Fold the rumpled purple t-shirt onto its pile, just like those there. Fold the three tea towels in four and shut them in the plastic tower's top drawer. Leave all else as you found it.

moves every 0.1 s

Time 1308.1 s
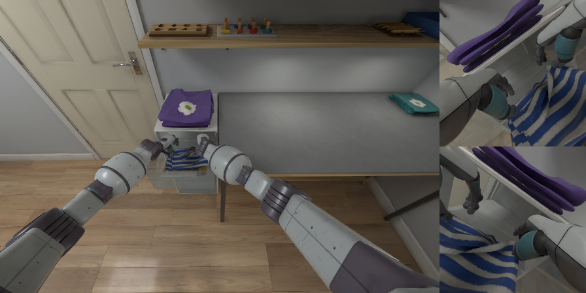C548 R475704433497597523490476597034t520576640i530630654m506630655e551622310 L430699428503597523486523404034t522448653i530397654m506391654e390622285 E500549

Rt508504498 L501497496i500505500m499505500
Rt511509493 L501496494498501500500i500505500m499505500
Rt509509491 L502496492498501501500i500505500m500505500
L501496492497502501500i500505500m500505500
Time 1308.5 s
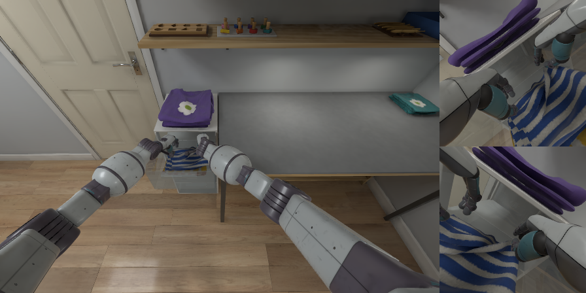C548 R475704433497597523490476597025t531584633i530630654m506630655e551622310 L430698425503598520484521403028t522448653i530403654m506397654e388621284 E500549

L502496492497502500500i500505500m500505500
L501495493497501500500t500503500i500505500m500505500
Rt496501499 L502496492497501500500i500505500m500505500
Rt493501500 L502496492497502501500t500503500i500505500m500505500
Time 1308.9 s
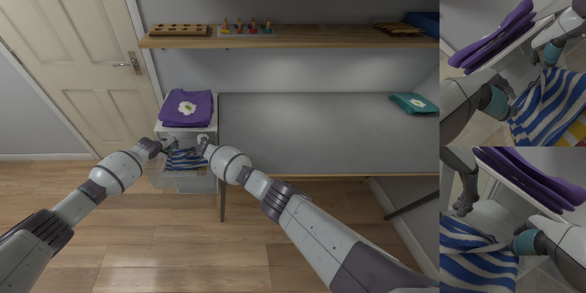C548 R475704433497597523490477597024t529586631i530630654m506630655e550622310 L431696421503599516482516403024t521451653i530409654m506404655e385619283 E500549

Rt492499500 L502497491497502501500t500503500i500505500m500505500
Rt494498502 L503499488496502500500t500503500i500505500m500505500
Rt496497503 L504501486495502500500t500503500i500505500m500505500
Rt498496503 L504501485495502501500t500503500i500505500m500505500
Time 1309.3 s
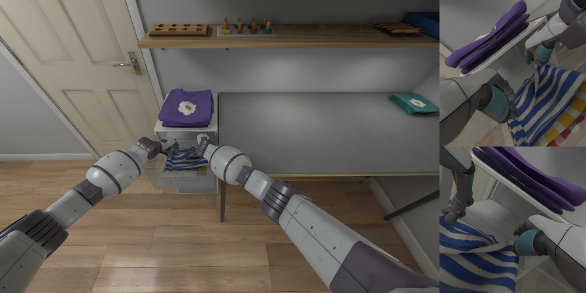C548 R475704433497597523490477597026t521583634i530630654m506630655e551622310 L433696416502599510479511403021t521454653i530416655m506410654e383618282 E500549

Rt499495504 L503501485496502501500t500503500i500505500m500505500
Rt500494504 L503502486496502501500i500505500m500505500
Rt500495504 L503503488496502501500t500502500i500505500m500505500
Rt498496504 L502504492497501500500t500502500i500505500m500505500e497496501
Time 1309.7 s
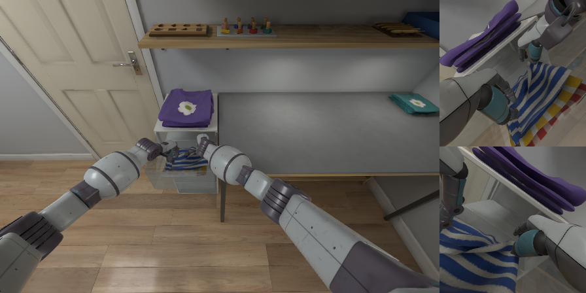C548 R475704433497597523490476597032t521577639i530630654m506630655e551622310 L434697410501600505477505403017t521457653i530422655m506416655e381617281 E500549

Rt499498502 L501506494t500502500i500505500m500505500
Rt504502499 L501507496499500500500t500502500i500505500m500505500
Rt511507494 L501508495i500505500m500505500
Rt510509492 L501507496499500500500t500502500i500505500m500505500
